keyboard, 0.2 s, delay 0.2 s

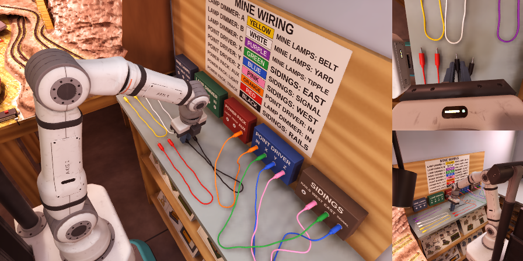R -50 712 705, -16 96 21, 80 0 61, 13. Camera 727, -1 69 72, 100 2 0

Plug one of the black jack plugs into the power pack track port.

> r6 x13
